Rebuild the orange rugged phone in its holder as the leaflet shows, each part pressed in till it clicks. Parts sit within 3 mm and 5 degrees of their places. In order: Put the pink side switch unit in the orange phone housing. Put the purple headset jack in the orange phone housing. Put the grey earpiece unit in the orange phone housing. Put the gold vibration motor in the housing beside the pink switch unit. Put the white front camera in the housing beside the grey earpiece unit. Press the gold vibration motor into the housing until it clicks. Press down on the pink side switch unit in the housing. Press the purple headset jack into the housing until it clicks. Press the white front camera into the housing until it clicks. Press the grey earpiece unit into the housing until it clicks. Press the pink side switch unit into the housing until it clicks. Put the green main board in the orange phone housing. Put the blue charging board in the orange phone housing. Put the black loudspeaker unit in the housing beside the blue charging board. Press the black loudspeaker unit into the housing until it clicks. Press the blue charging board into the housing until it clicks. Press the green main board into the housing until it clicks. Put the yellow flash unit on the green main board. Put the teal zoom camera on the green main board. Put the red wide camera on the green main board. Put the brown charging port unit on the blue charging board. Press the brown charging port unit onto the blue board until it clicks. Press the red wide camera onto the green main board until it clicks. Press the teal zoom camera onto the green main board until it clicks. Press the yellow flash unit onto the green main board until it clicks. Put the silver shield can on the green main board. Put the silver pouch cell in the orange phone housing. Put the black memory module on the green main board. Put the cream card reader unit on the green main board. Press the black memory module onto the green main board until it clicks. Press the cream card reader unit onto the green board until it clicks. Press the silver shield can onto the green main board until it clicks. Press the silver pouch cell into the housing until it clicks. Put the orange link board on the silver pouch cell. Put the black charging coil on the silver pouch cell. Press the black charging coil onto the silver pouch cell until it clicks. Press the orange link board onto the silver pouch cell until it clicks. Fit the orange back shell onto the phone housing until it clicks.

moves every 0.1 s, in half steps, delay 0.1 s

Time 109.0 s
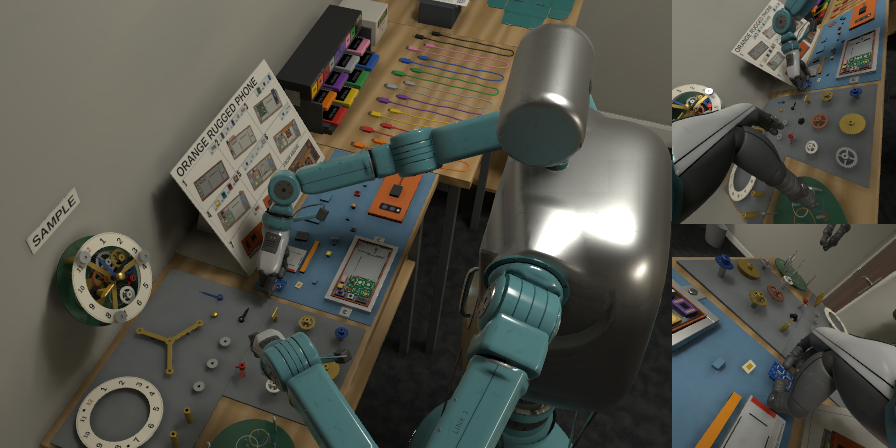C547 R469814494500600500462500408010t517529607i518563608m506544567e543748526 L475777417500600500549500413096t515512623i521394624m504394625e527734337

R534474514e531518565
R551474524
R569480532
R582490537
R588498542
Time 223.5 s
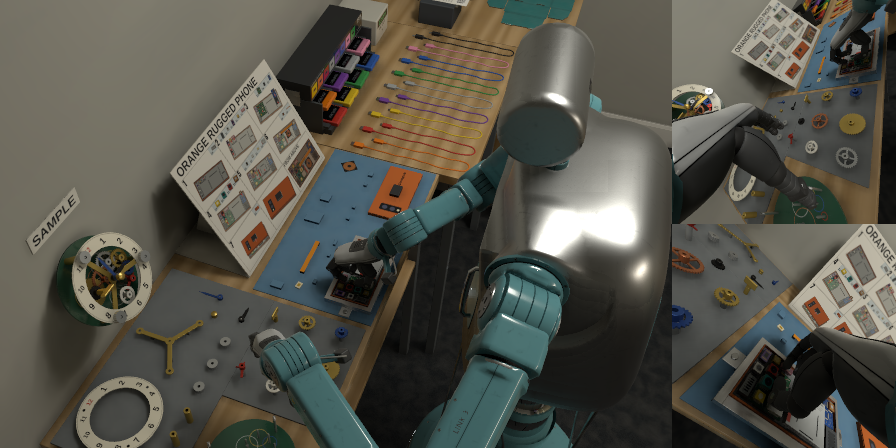C547 R510811493500600500409500541007t518531606i518563608m507543572e583780534 L476777417500600500549500413096t515512623i521394624m504394625e527734337

Rm500500502
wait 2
R500494500
R497486499
R483480501500502500500
R464478502500506500500
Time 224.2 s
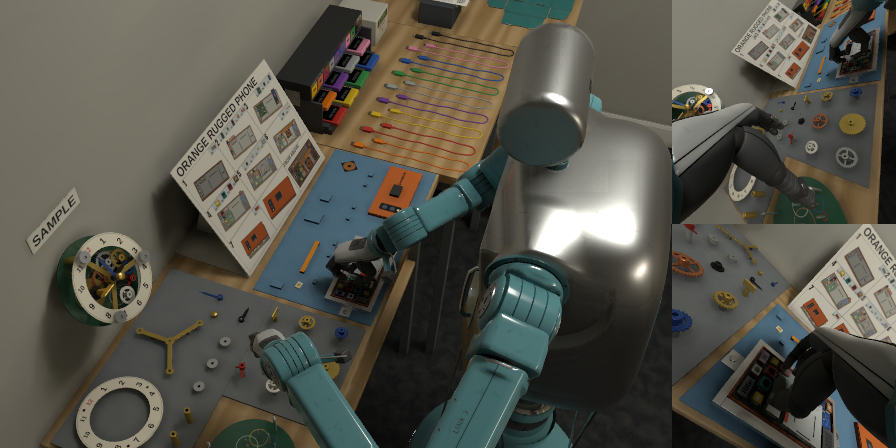C547 R509810493500600499409500541008t518531606i518563608m507543574e583779534 L476777417500600500549500413096t515512623i521394624m504394625e527734337

R440484505500510500500
R422494504500510500500
R414498505500510500500e439474473
R418498506500512500500e442472474
R435498505501510502500e456476477
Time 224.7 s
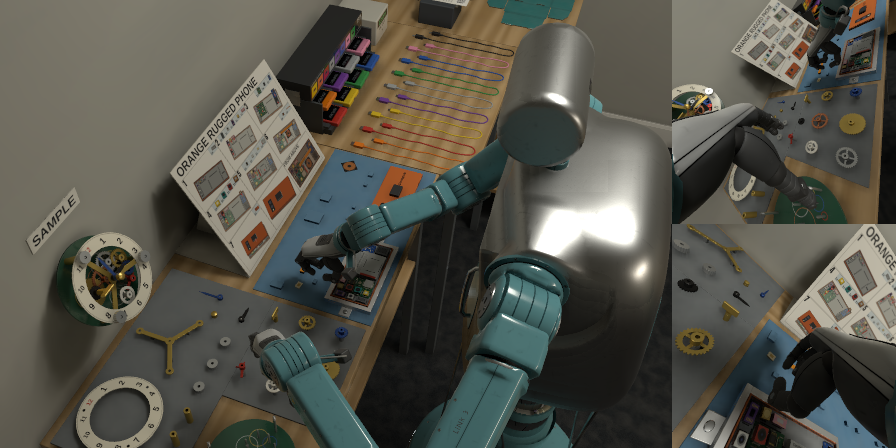C547 R491807494501600500413501549008t518531606i518563608m507543574e570775527 L476777417500600500549500413096t515512623i521394624m504394625e527734337

R455500501501508502500
R473500502
R484500502
R492500501
hold
